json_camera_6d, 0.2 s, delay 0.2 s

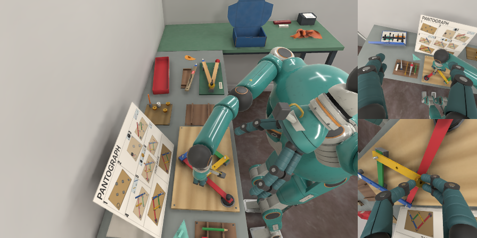R 97 213 862, 16 44 89, -39 85 -35, 11, tips 0 -12 143, 12 15 146, -12 18 146. L 144 79 453, -63 56 53, -6 -72 69, 126, tips 0 75 145, 12 -74 147, -12 -74 147. Base. Camera 809, -6 -73 -68
{"right": {"position": [0.097, 0.213, 0.862], "rotation": [0.907, 0.291, -0.305, -0.391, 0.851, -0.350], "gripper": 0.011, "thumb": [0.000, -0.012, 0.143], "index": [0.012, 0.015, 0.146], "middle": [-0.012, 0.018, 0.146]}, "left": {"position": [0.144, 0.079, 0.453], "rotation": [-0.774, -0.408, -0.485, -0.056, -0.719, 0.693], "gripper": 0.126, "thumb": [0.000, 0.075, 0.145], "index": [0.012, -0.074, 0.147], "middle": [-0.012, -0.074, 0.147]}, "base": [0.000, 0.000, 0.000]}

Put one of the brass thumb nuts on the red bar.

{"right": {"position": [0.098, 0.215, 0.866], "rotation": [0.867, 0.346, -0.359, -0.462, 0.828, -0.317], "gripper": 0.027, "thumb": [0.000, -0.022, 0.144], "index": [0.012, 0.023, 0.146], "middle": [-0.012, 0.024, 0.146]}, "left": {"position": [0.144, 0.079, 0.453], "rotation": [-0.774, -0.408, -0.485, -0.056, -0.719, 0.693], "gripper": 0.126, "thumb": [0.000, 0.075, 0.145], "index": [0.012, -0.074, 0.147], "middle": [-0.012, -0.074, 0.147]}, "base": [0.000, 0.000, 0.000]}
